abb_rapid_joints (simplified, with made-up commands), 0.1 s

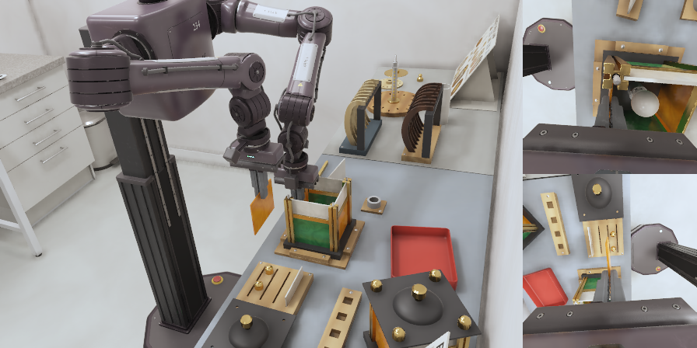R joints 115 51 -119 126 -74 7 73, 385 -200 281, 0 0 -100, -100 1 0, 2. L joints 82 10 -115 94 -64 -10 82, 388 0 107, 0 -1 -100, 100 -2 0, 2. Torso joints 824. Base. Camera 805 -986 882, -40 75 -53, 91 40 -11
T_ROB_R: MoveAbsJ [115.3,51.1,-118.9,125.9,-73.7,7.4,72.5], v10, fine, tool0;
T_ROB_R: g_MoveTo 2.2;
T_ROB_L: MoveAbsJ [82.1,10.2,-114.5,93.7,-64.1,-9.7,82.0], v10, fine, tool0;
T_ROB_L: g_MoveTo 2.2;
Set_torso [824.0];
Set_base [0.0,0.0,0.0];

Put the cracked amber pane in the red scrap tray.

T_ROB_R: g_MoveTo 0.0;
T_ROB_L: MoveAbsJ [82.4,10.4,-114.2,94.2,-64.5,-9.6,82.3], v20, fine, tool0;
T_ROB_L: g_MoveTo 0.0;
